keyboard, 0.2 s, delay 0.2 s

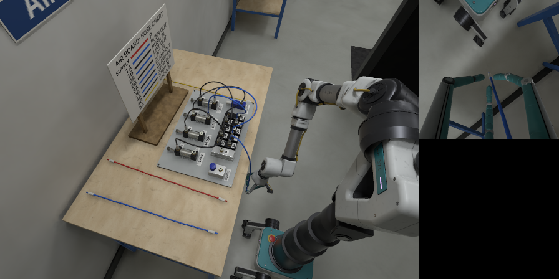R 217 1245 517, -18 98 6, -98 -19 3, 26, tips 0 -19 200, 17 10 200, -17 10 200. Base. Camera 1841, 0 83 56, 100 1 0

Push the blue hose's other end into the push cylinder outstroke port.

> a6 f10 w2
